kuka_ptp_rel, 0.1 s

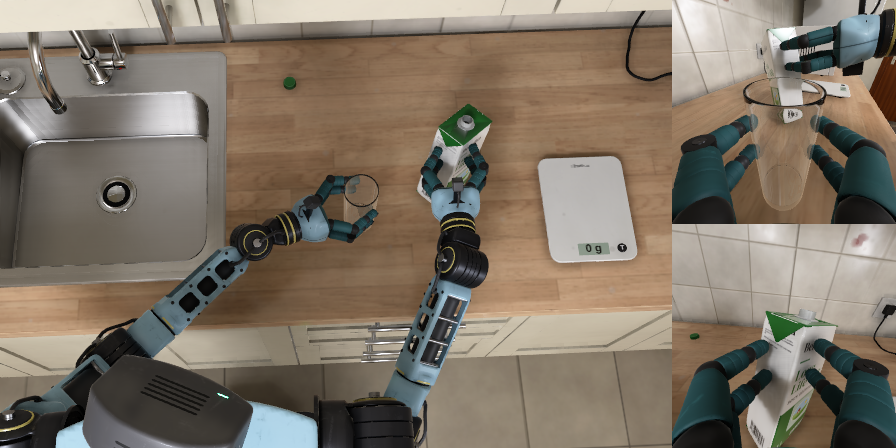R joints 0 5 28 112 -140 43 -130, 571 -415 162, 98 -5 -21, -2 -99 11, 45, tips 19 -23 130, 19 39 131, -19 32 131, -19 -21 130. L joints 31 -10 -49 62 -102 23 -153, 520 -249 93, 38 -90 -19, -92 -39 1, 57, tips 19 37 131, 19 -37 131, -19 -37 131, -19 36 131. Torso joints 806. Camera 10 -178 1407, 34 -2 -94, -4 -100 0

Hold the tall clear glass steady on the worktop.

R: GRIP(35.1)
R: SET_thumb({thumb_x 0.0, thumb_y 1.2, thumb_z 0.1})
R: SET_middle({middle_x 0.0, middle_y -0.9, middle_z -0.3})
R: SET_ring({ring_x 0.0, ring_y 1.2, ring_z 0.0})
L: GRIP(42.4)
L: SET_index({index_x 0.0, index_y 0.9, index_z -0.5})
L: SET_middle({middle_x 0.0, middle_y 1.0, middle_z -0.5})
